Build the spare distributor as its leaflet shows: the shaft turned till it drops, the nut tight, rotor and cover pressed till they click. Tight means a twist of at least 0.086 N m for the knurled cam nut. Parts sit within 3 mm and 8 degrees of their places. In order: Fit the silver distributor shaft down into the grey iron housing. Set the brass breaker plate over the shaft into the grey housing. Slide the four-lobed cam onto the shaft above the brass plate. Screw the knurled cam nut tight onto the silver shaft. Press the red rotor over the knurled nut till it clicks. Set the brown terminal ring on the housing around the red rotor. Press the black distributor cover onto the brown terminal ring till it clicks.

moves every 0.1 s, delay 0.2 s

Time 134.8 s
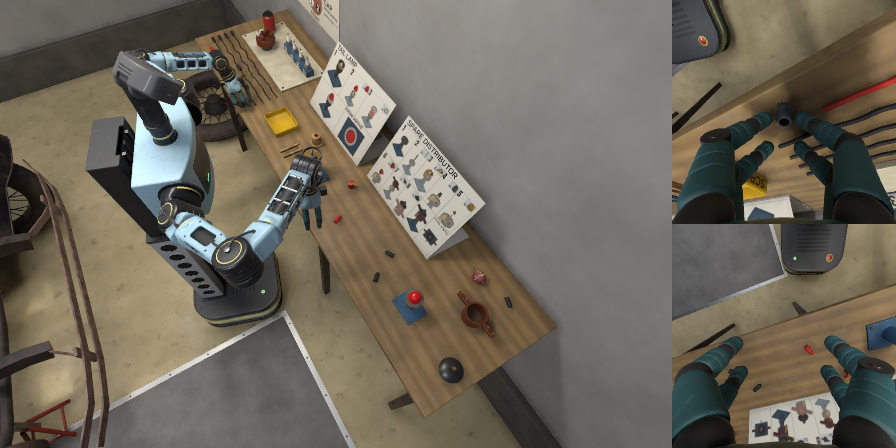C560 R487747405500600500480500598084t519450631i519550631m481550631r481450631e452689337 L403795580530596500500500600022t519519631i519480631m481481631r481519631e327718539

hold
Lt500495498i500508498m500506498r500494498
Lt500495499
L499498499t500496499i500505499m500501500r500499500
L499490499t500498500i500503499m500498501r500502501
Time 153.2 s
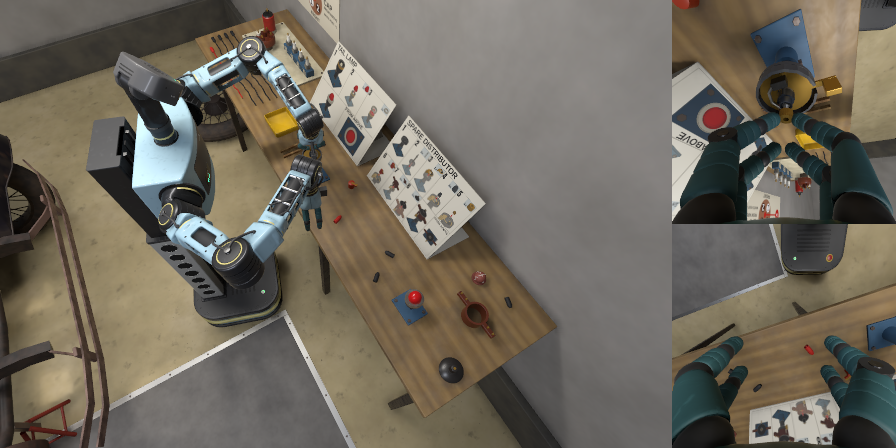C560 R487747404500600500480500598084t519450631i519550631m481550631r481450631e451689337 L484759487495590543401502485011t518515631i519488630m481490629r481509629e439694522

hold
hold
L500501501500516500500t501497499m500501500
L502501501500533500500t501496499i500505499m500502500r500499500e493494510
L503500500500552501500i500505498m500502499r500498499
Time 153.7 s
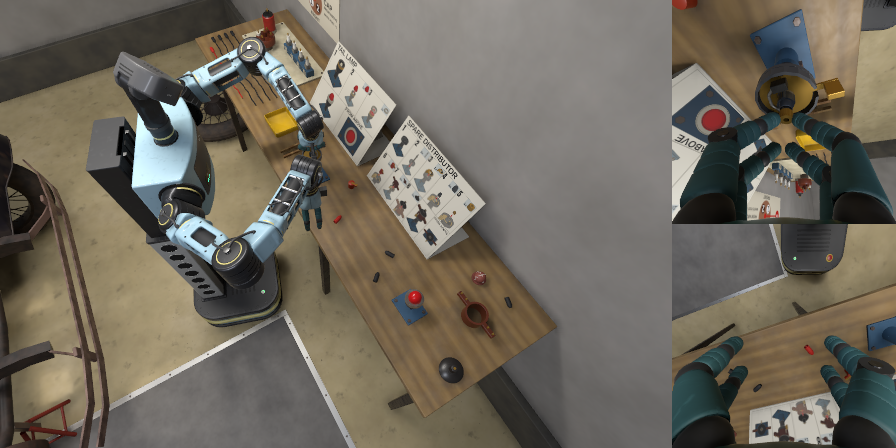C560 R487747404500600500480500598084t519450631i519550631m481550631r481450631e451689337 L484760487496590543401502486011t518516631i519489630m481490629r481509629e439694522

L504500499500563501500t500494499i500507498m500503499r500497499
L504500498500570501500t500493498i500509496m500504498r500496498e477496534
L504500497500572501500i500511496m500505498r500495498e473499537
L503500496500573500500t500492497i500512495m500506498r500494498e470503538
L502501495500573500500t500491497i500514494m500507497r500493497e467509540
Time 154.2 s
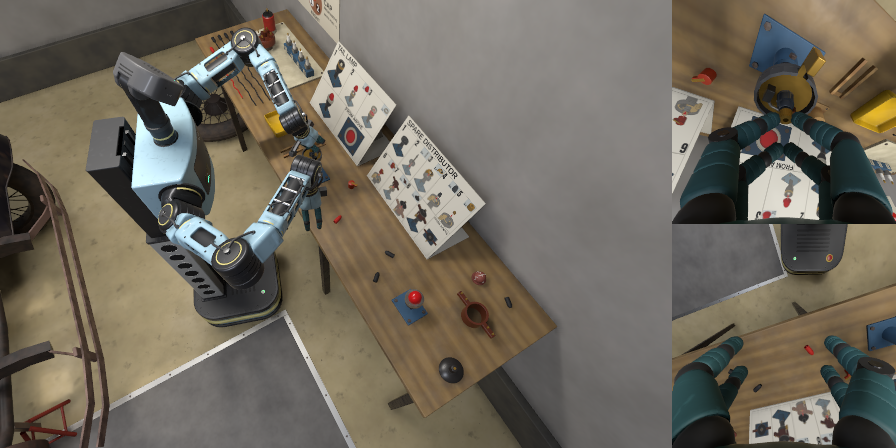C560 R487747404500600500480500598084t519450631i519550631m481550631r481450631e451689337 L486760486528590533423501564010t519514631i519489630m481493628r481507628e433692530

L501500495500573500500t500491496i500515493m500507496e467513537
L499500495500573500500r500493496e469516532
L498500495499573500500e474519526
L497500495499574500500m500507497e483520518
L497500496499574499500e494520509
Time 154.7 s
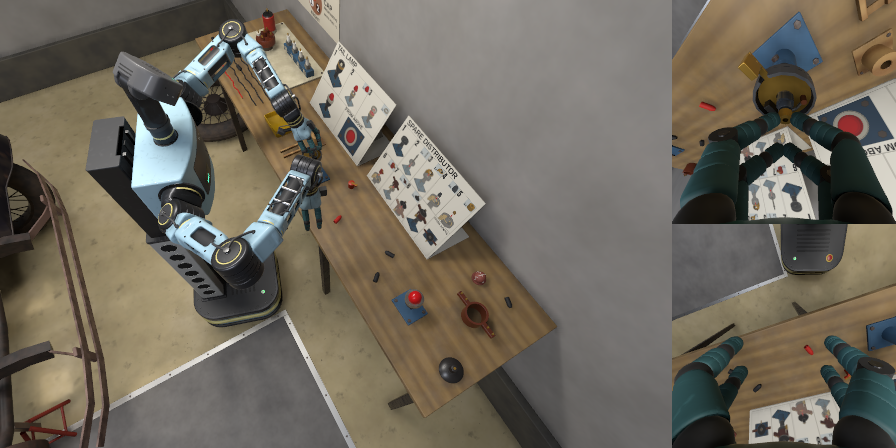C560 R487747404500600500480500598084t519450631i519550631m481550631r481450631e451689337 L487761483542591495511500599009t519514630i519489630m481494628r481506628e420695546

L496500497499574499500e506519500
L495500498498573500500e515518493
L495500499498572500500e524516485
L495499499498565500500e528513480
L496499500499554500500e528509478
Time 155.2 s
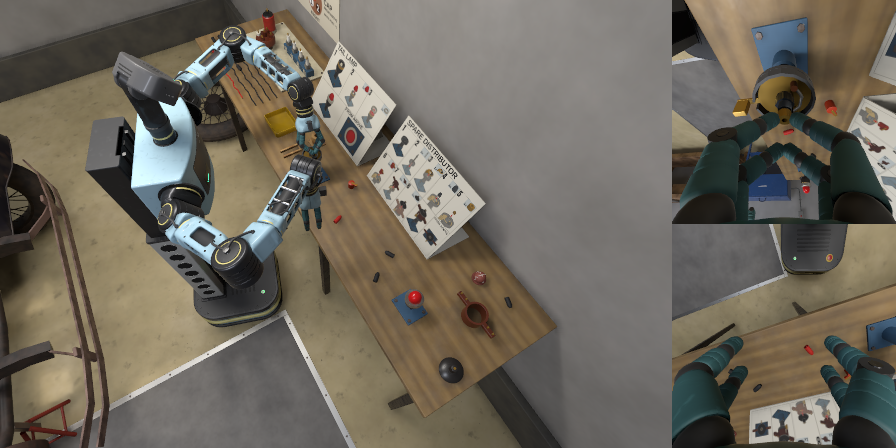C560 R487747404500600500480500598084t519450631i519550631m481550631r481450631e451689337 L485761480515591461594500535009t519513630i519488630m481494628r481506628e417703550

L497499500499535500500e519505484
hold
hold
L500499500500501500500
hold
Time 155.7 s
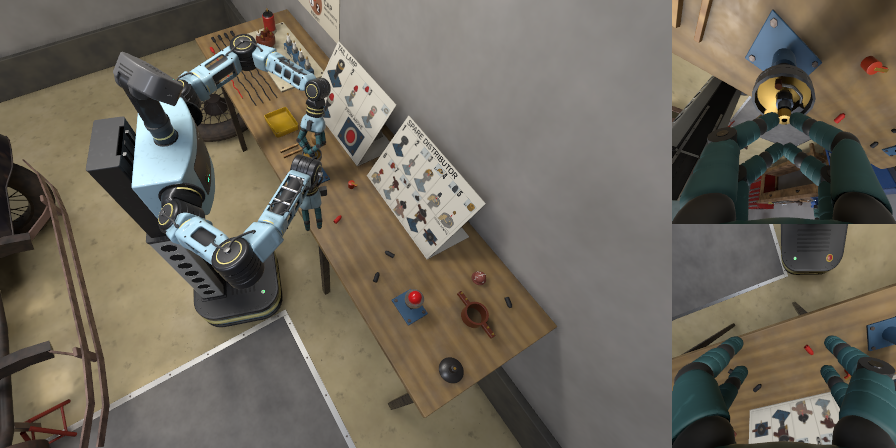C560 R487747405500600500480500598084t519450631i519550631m481550631r481450631e451689337 L483761480485590459594500465009t519513630i519488630m481494628r481506628e426707543

Lt499493498i501516493
L500500500t500495499i501512495m500505498r500495498
L500500500500498501500t500498499i500504498m500502499r500498499
L500500500501494501500t500501500i500499500m500499500r500501500
L500500499502481500500t500503499i500497500m500497500r500503500
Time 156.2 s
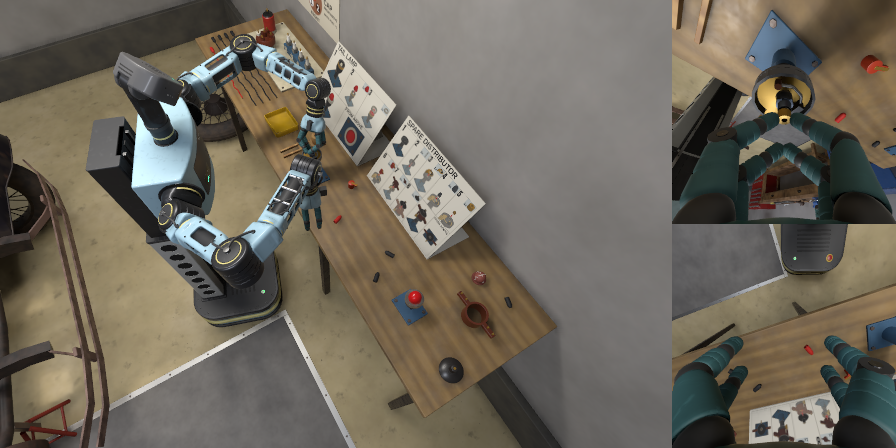C560 R487747405500600500480500598084t519450631i519550631m481550631r481450631e451689337 L483761480485590460593500464009t518513630i519488630m481493628r481506628e426707543

L501500499503467499500t500504500i500496500m500496500r500504500
L502500500505451500500e483489513
L503499500506440501500t500501500
L504499501506433502500t500501500i500498500m500494501r500506501
L505500501505431502500t500502501i500498501m500493502r500508502e495478499
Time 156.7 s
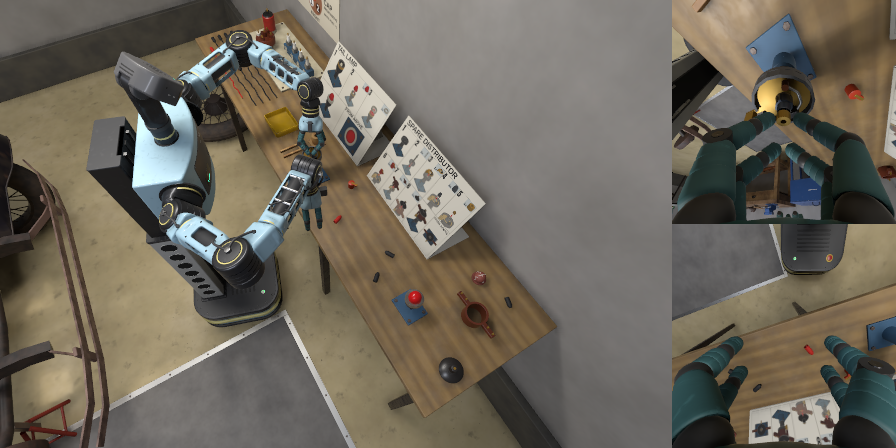C560 R487747405500600500480500598084t519450631i519550631m481550631r481450631e451689337 L484761480502592461600501506018t519517630i519483630m481489628r481510628e422705547

L505500503505430503500m500493502r500508502e503476491
L505500504504430505500t500502501i500498501m500495502r500506502e510476485
L504500506503430506500i500499500e515479480
L503500508502430506500m500498501e517482478
L501500509501430506500e518485476
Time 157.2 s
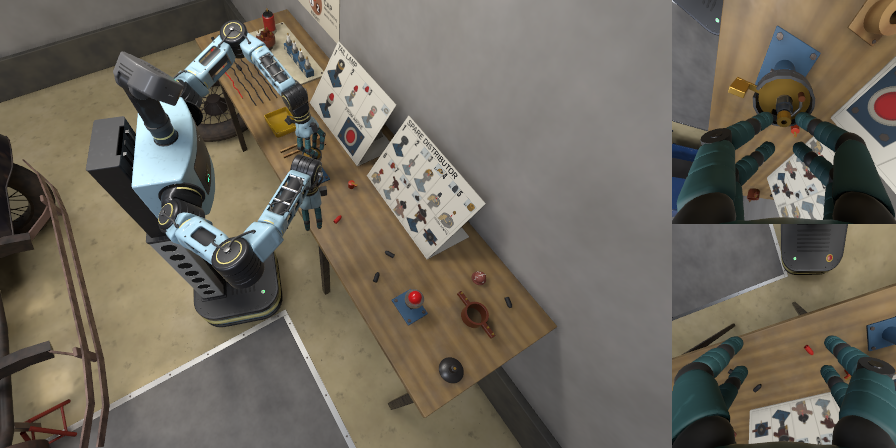C560 R487747405500600500480500598084t519450631i519550631m481550631r481450631e451689337 L487761482526595482555501584022t519519631i519481631m481482630r481518630e420696546

L498500509500430506500e517489477
L496500508498430506500e516492478
L494501508497430506500e513495482
L493500507496430504500e510497486
L492500506495430503500e507499491
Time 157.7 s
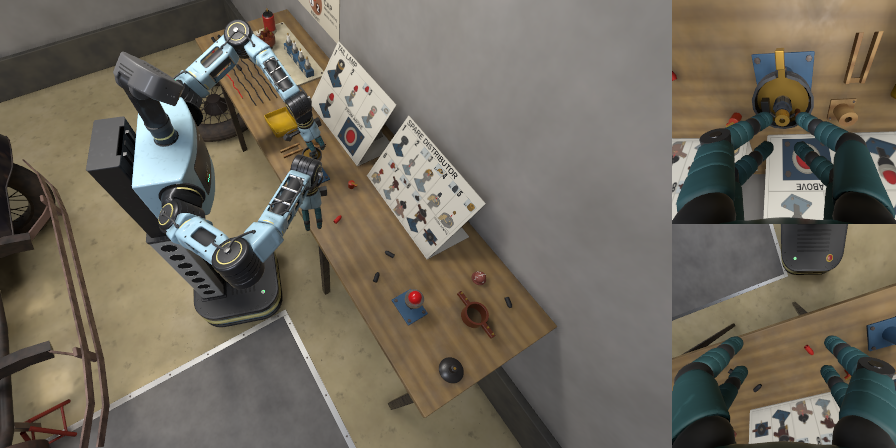C560 R487747404500600500480500598084t519450631i519550631m481550631r481450631e451689337 L487762486520598509455501589023t519520631i519480631m481480631r481520631e427690537

L490500504495430502500e505499493
L489501502496430501500e503498495
L489500500497430500500e502497495
L489499498499431500500e502496495
L490499496500431500500e502496495
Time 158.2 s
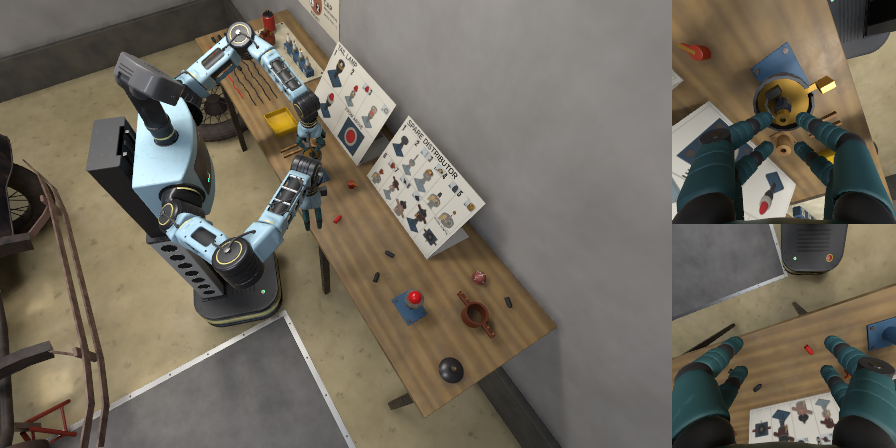C560 R487747404500600500480500598084t519450631i519550631m481550631r481450631e451689337 L483762488500599513400501494023t519520631i519480631m481480631r481520631e430688533

L491500494500431500500e502496495
L493500492500430500500e501495495
L495500492500430500500e500494496
L496499491500430500500e499493496
L498500491501432500500
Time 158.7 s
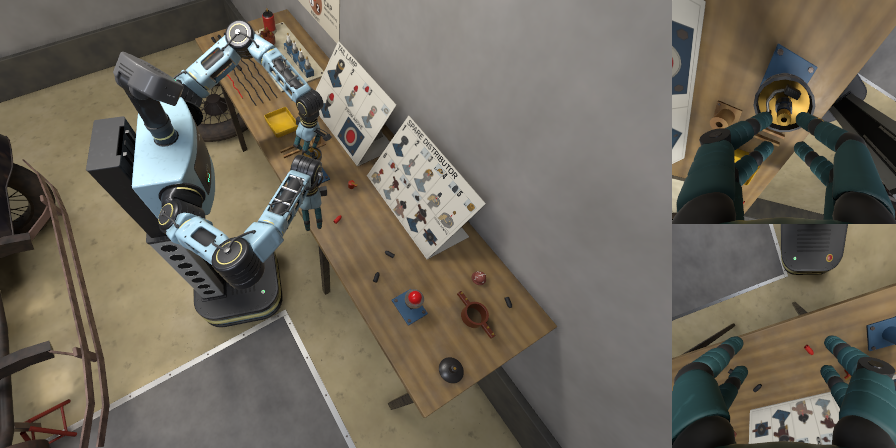C560 R487747404500600500480500598084t519450631i519550631m481550631r481450631e451689337 L480762486489599506455500411023t519520631i519480631m481480631r481520631e430686531

L499499492501439500500
L501500493500449500500
L500499496500467500500
L500500498
L499499500500495500500
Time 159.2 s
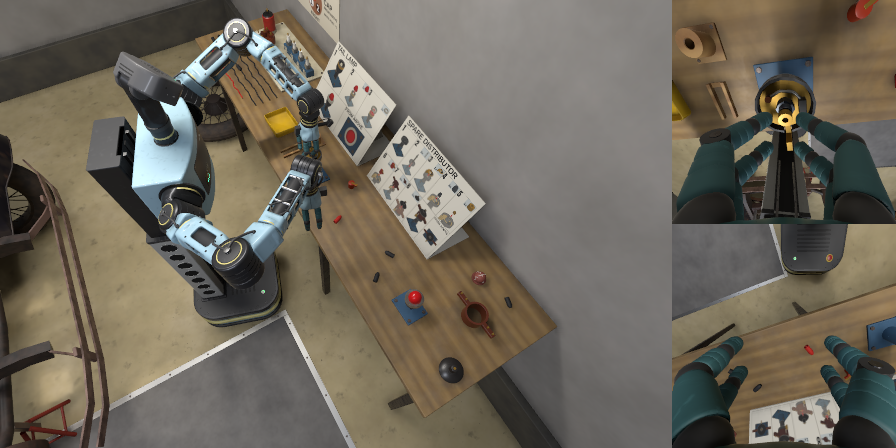C560 R487747404500600500480500598084t519450631i519550631m481550631r481450631e451689337 L480762482489599495543501410023t519520631i519480631m481480631r481520631e429683530

hold
hold
L499500500500502499500t500495500i500505500m500505500r500496500
L498500501500504499500
L498500501500505499500t500495500m500505500r500496500
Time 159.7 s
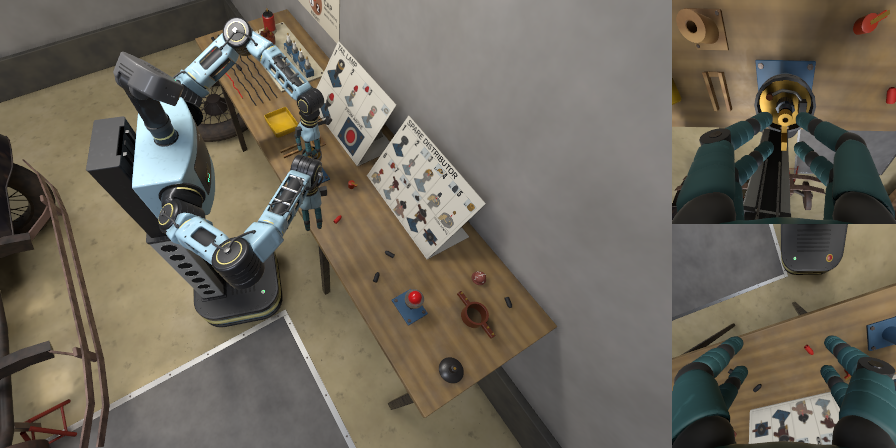C560 R487747404500600500480500598084t519450631i519550631m481550631r481450631e451689337 L480762482489599494551501414023t519520631i519480631m481480631r481520631e429683530

L498499501500507500500t500496500i500504500m500504500r500496500
L498499502499519500500t500498499i500503499m500503499r500498499e502502499
L497499505499534500500t500494497i500510496m500510496r500491496
L498500507499551500500t500488494i500518491m500518491r500483492
L499500509500563500500t500485493i500523488m500521488r500479489e504508501
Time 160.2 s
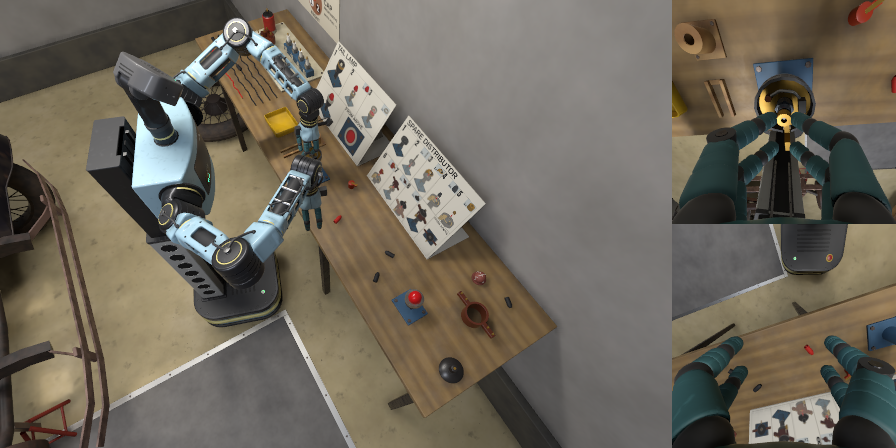C560 R487747404500600500480500598084t519450631i519550631m481550631r481450631e451689337 L480762482489599495541500409012t519514631i519486631m481487631r481514631e429683530

L501499510500569500500m500515491r500485492e504507500
L502499510500572500500t500485494i500522489m500515492r500485493e503507501
L504499509500573500500e502507502
L506499507499573500500e501507503
L507499506499572500500e501508504
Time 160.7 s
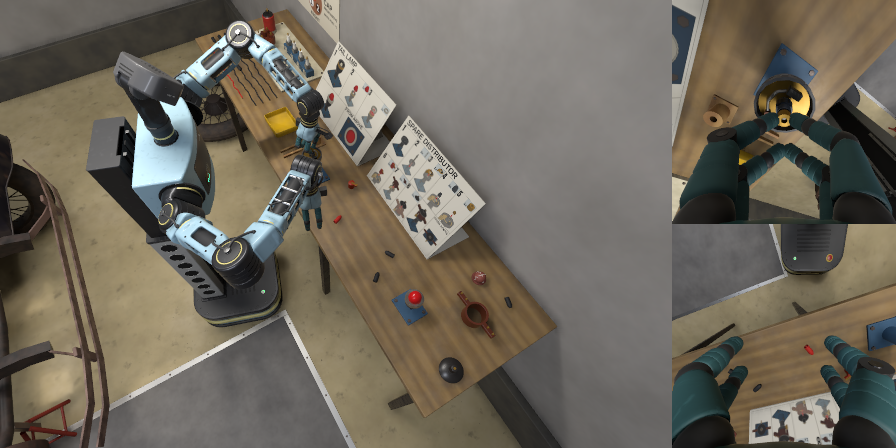C560 R487747404500600500480500598084t519450631i519550631m481550631r481450631e451689337 L480763486489599505454500411008t519512630i519488630m481495627r481506627e430686531

L508499504499572500500e500507505
L509499502500573499500e500507505
L509499499500573499500t500487494i500521490m500513493r500487493e499506505
L508500497500573500500e499507505
L507499495500572500500i500520490r500488493e499509506
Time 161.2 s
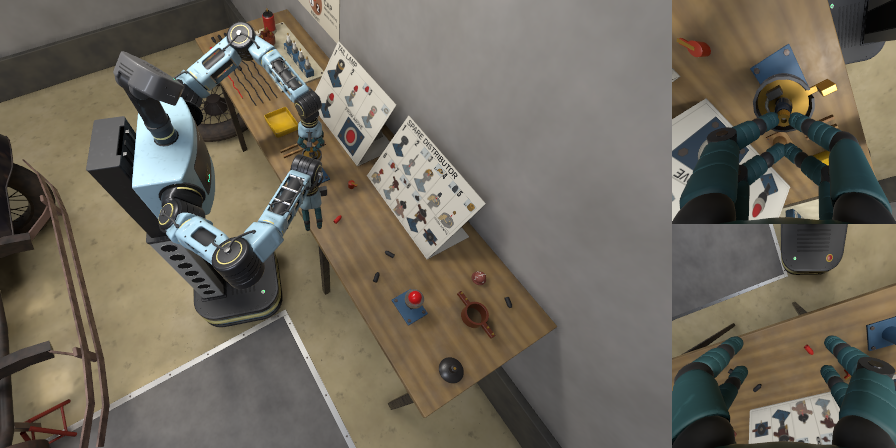C560 R487747405500600500480500598084t519450631i519550631m481550631r481450631e451689337 L484762488501599512401500510008t519512630i519488630m481495627r481506628e430689533

L506499493500573500500t500488495m500512494r500488494e499509506
L505499492499573500500e498509507
L503500491499573500500e499510506
L501500490500572500500e499511506
L498499490500572500500e500511505
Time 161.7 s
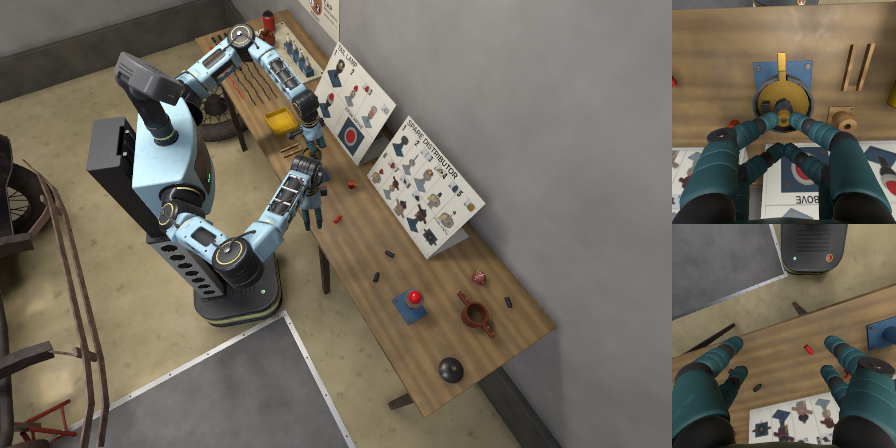C560 R487747404500600500480500598084t519450631i519550631m481550631r481450631e451689337 L488763485510599504463500593008t519512630i519487630m481495628r481506628e429692536

L496499490500573500500e500512505
L494499491499573500500e500511504
L492499492499573500500i500519491r500489494e501511503
L490499494500573500500e501509502
L489499496500573500500e503510500
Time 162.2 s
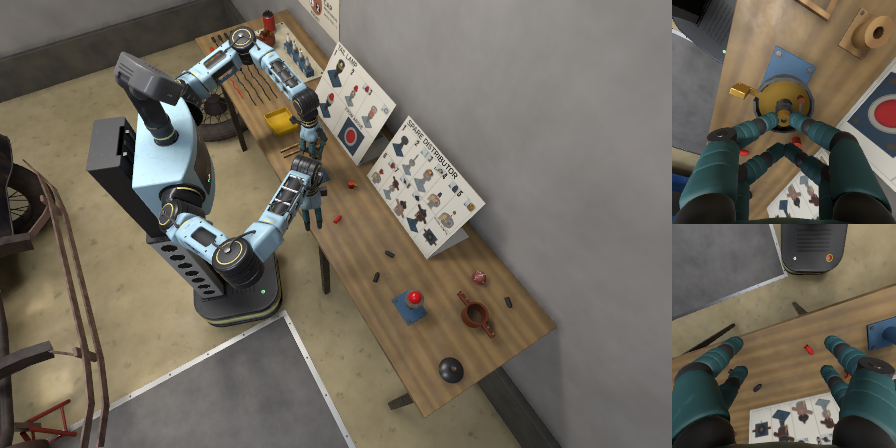C560 R487747404500600500480500598084t519450631i519550631m481550631r481450631e451689337 L487763481509599493566500576008t519512630i519487630m481495628r481506628e428697538

L489500498500573500500e502508500
L489499500499571500500e503509499
L490499502499564500500e503508499
L492499503500553500500e503506498
L494499502500534500500e502502498
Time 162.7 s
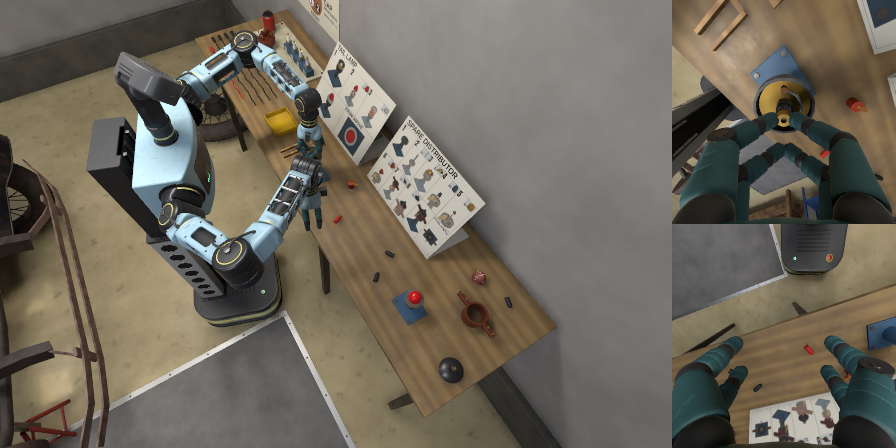C560 R487747404500600500480500598084t519450631i519550631m481550631r481450631e451689337 L483763479497599489597500478009t519512630i519487630m481495628r481506628e429701539

L496499501500517500500
hold
hold
hold
L499499500500498499500t500492497i500515494m500508496r500492496
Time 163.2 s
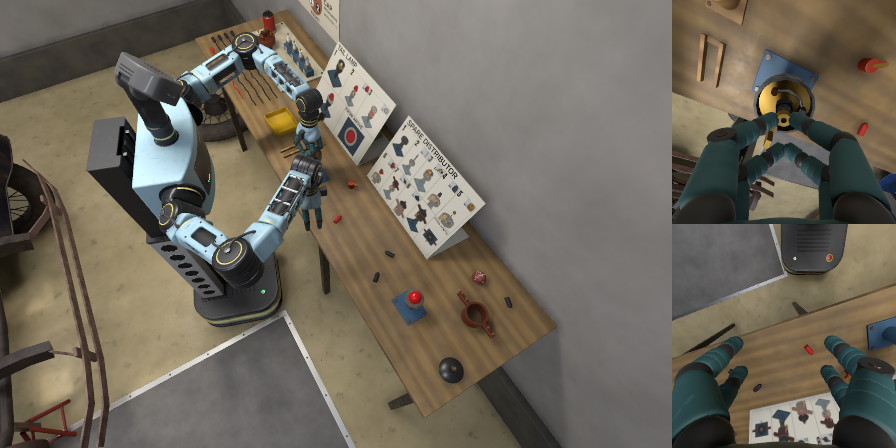C560 R487747405500600500480500598084t519450631i519550631m481550631r481450631e451689337 L481763480493599490581500442008t519512630i519487630m481495628r481506628e430702539

L500499500500494499500t500497499i500505498m500503499r500497499
L502499499500481500500t500501500i500499500m500499500r500501500
L504500498500466500500t500503500i500497500m500497500r500503500
L506500498500449500500t500505500i500495500m500495500r500505500e499495500
L507500499501437500500t500506500i500494500m500491501r500508501e498492500
L508499501500430500500i500496500m500490502r500509502e498491500
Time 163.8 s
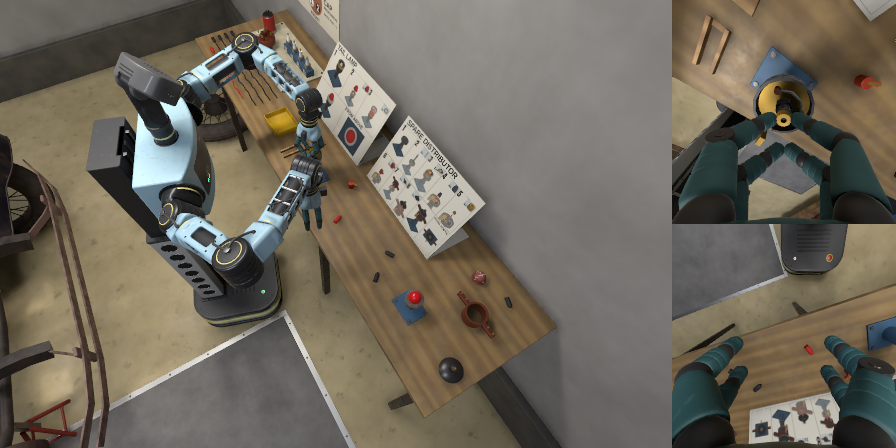C560 R487747404500600500480500598084t519450631i519550631m481550631r481450631e451689337 L482763479496599489594500465014t519515630i519485630m481492628r481508628e430702539

L509499503500428500500m500492502r500507502e499492499
L508499505500427500500t500501501m500494502r500505502e499493499
L507500507500427500500e501492496
L505500508500427500500i500500501r500502501e501490495
L503499509500427500500e501490495
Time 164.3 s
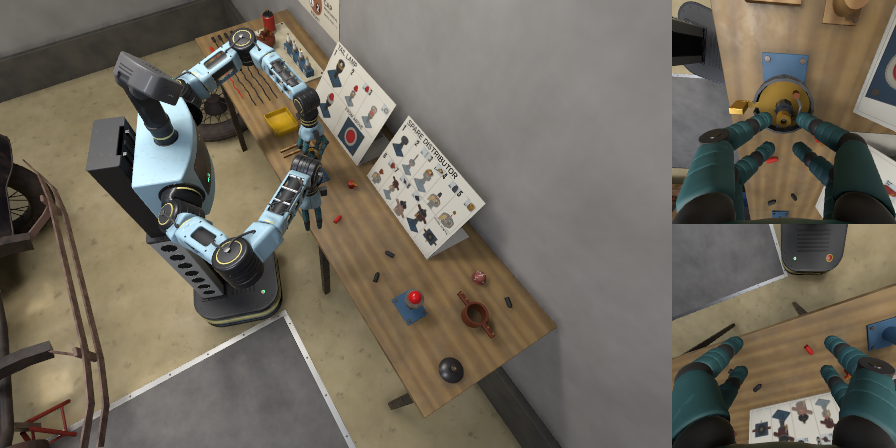C560 R487747405500600500480500598084t519450631i519550631m481550631r481450631e451689337 L487763480507599491577500563024t519520631i519480630m481482630r481518630e428698539

L501499510501427500500e502489493
L499499510501427500500r500501500e503490492
L497500510501427500500e503490492
L495499510500427499500e503491492
L493499508500427499500e503492492
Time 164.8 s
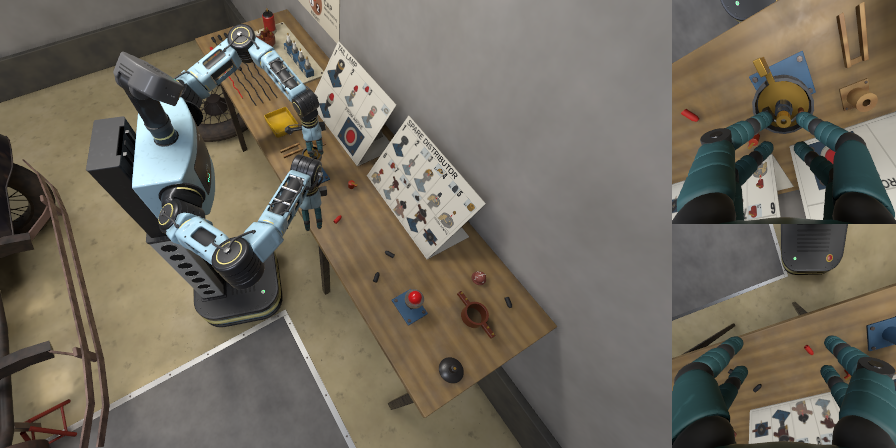C560 R487747404500600500480500598084t519450631i519550631m481550631r481450631e451689337 L488763485511599503479500598024t519520631i519480631m481480631r481520631e429694537

L491499507500427500500e503493492
L490499505500427500500e504494492
L489499503500427500500e503494493
L489499501501427500500e503494493
L488500499501427500500e502495494
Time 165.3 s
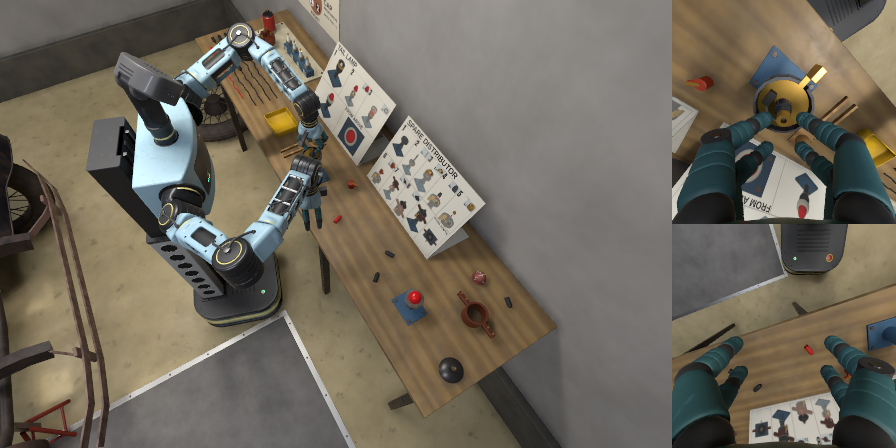C560 R487747404500600500480500598084t519450631i519550631m481550631r481450631e451689337 L485763488504599511407500536024t519520631i519480631m481480631r481520631e429690534

L489500496500427500500e502495494
L490499494500427500500e501495495
L492499493500427500500e500494496
L494499492500427500500e500494496
L496500491500427500500e499493497
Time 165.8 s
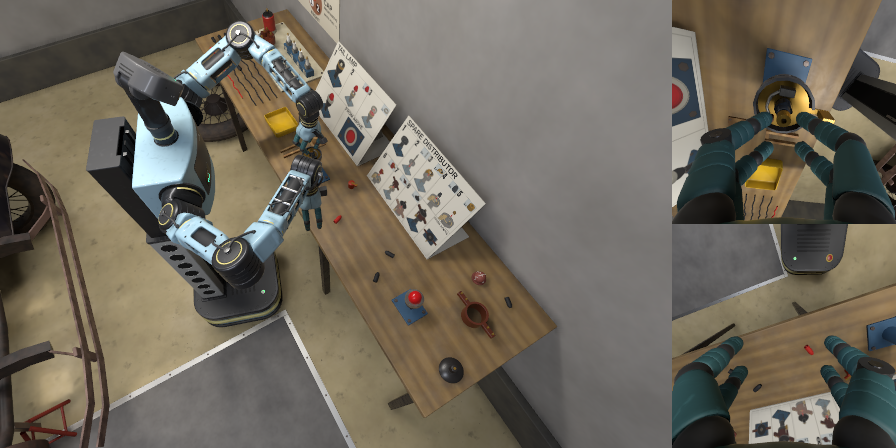C560 R487747404500600500480500598084t519450631i519550631m481550631r481450631e451689337 L480763487491599507433500426024t519520631i519480631m481480631r481520631e430687532

L497499490500428500500e498493497
L499500491500436500500e498493497
L500499492501446500500
L500499495500466500500
L500499498500483500500
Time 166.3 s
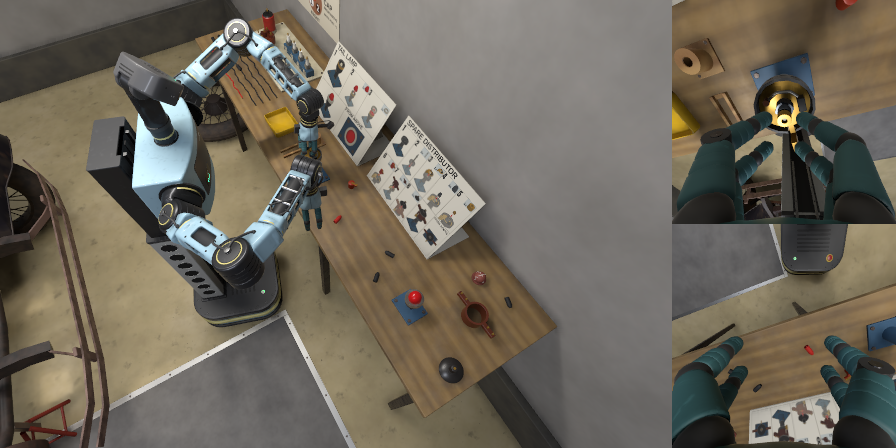C560 R487747404500600500480500598084t519450631i519550631m481550631r481450631e451689337 L479763482489599496530500405024t519520631i519480631m481480631r481520631e429684531

hold
hold
hold
L498500500500502500500t500494500i500506500m500505500r500495500
L498500501500504500500
L498500501500505500500t500494500i500506500m500505500
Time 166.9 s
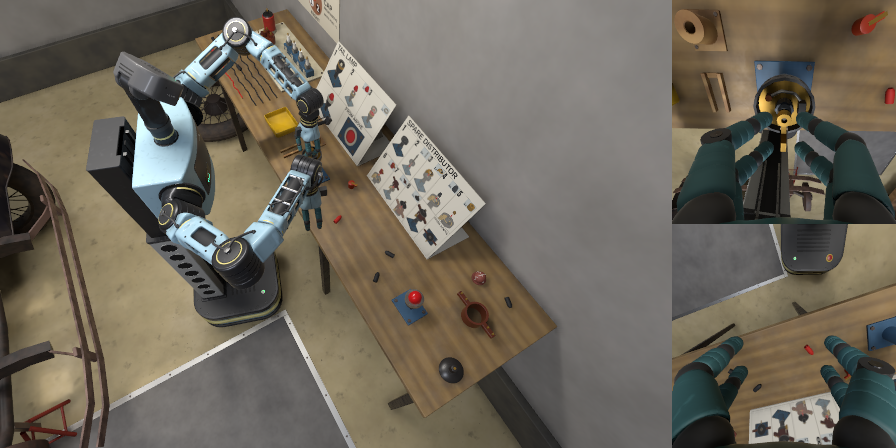C560 R487747404500600500480500598084t519450631i519550631m481550631r481450631e451689337 L480763481490599494551500414024t519520631i519480631m481480631r481520631e429683530

L498499501500507500500m500504500r500496500
L498499503500519500500t500495498i500507497m500506498r500494498
L497499505500534500500t500489495i500516493m500514494r500486494
L498500508500551500500t500486493i500522489m500519491r500481491e504507500
L499499509500563500500t500489495i500519491m500513494r500487494e504507500
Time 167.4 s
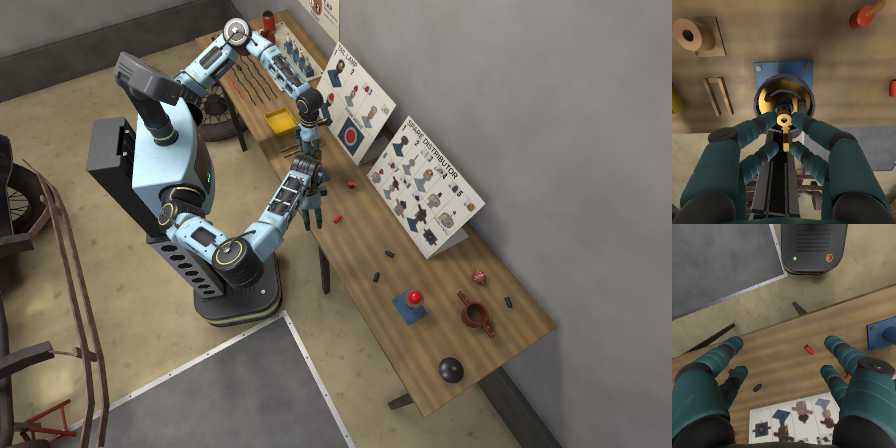C560 R487747404500600500480500598084t519450631i519550631m481550631r481450631e451689337 L480763482489599495541500409012t519514631i519486632m481487631r481514631e429683530

L501499510500570500500t500489496e504507500
L502499510500572500500i500518492m500508496r500492496e503508502
L504500509500572500500e502507502
L506499508500572500500t500490496i500517493m500507497r500493497e501507503
L508500506500573500500i500515493m500506497r500494497e501507503
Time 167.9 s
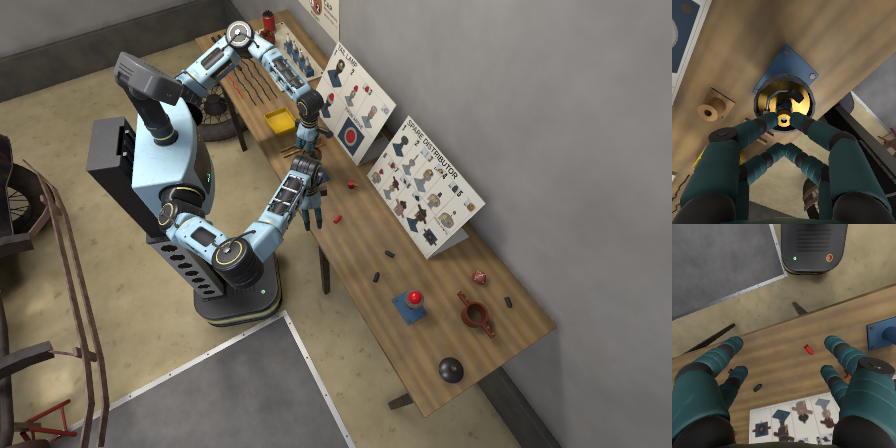C560 R487747404500600500480500598084t519450631i519550631m481550631r481450631e451689337 L480763486489599506454500411009t519512631i519487631m481495628r481506627e430686531

L509499504500573500500t499491497i500514494m500505498r500495498e500507505
L509500501500573500500t499492497m500504498r500496498e500507505
L509499499500572500500i500513495r500496499e499507506
L508500497500572500500t500493497i500512495m500503499r500497499e498508507
L507499495499573500500i500511495m500502499r500498499e498508507
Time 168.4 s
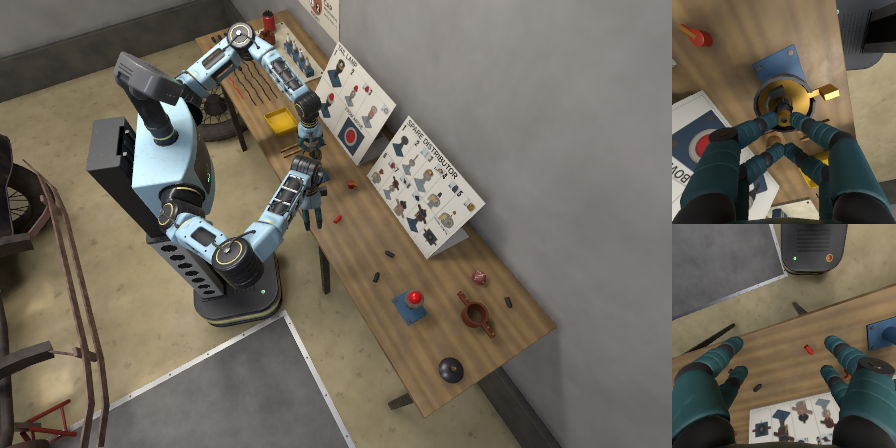C560 R487747404500600500480500598084t519450631i519550631m481550631r481450631e451689337 L484763488500599512400500500009t519512631i519487631m481494628r481506628e430689533

L506500493500573500500t500494498i500510496m500501500e498509507
L505499492500573500500r500499499e499510506
L503499491500572500500i500511496m500502499r500498499e499511506
L501499490500573500500e499511506
L498500490499573500500i500510496e499509505
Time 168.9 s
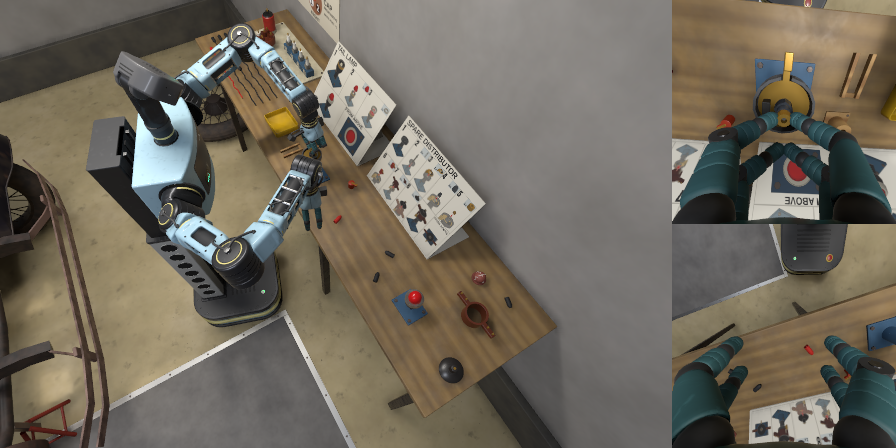C560 R487747404500600500480500598084t519450631i519550631m481550631r481450631e451689337 L487763486510599507444500583009t519513631i519487631m481493628r481507628e429693536

L496500490499573500500
L494500491500572500500
L492499492500572500500e501511503
L490500494500573500500e502510501
L489500496499573500500e502510501
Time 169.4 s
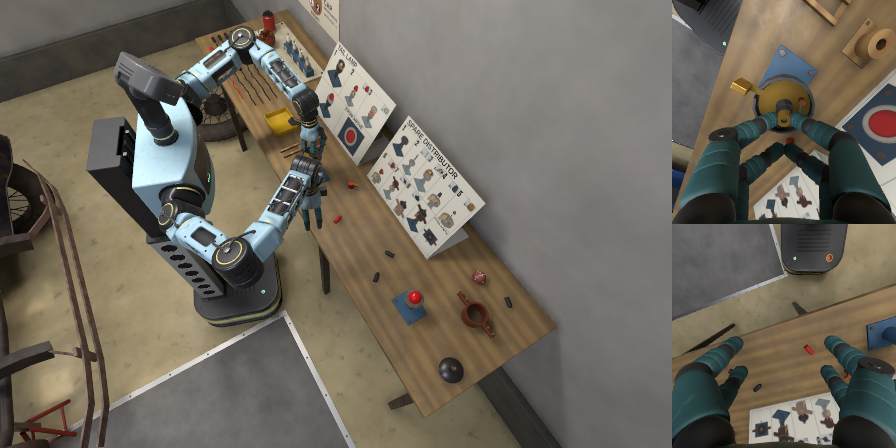C560 R487747404500600500480500598084t519450631i519550631m481550631r481450631e451689337 L488763482510599494548500588010t519513631i519487631m481494628r481507628e428697539

L489499498499573500500m500501500r500499500e502508500
L489499500499571500500e504508498
L490499502500564500500e504507497
L492500503500554500500e504506497
L494500502500535500500t500495498i500509497m500501500r500499500
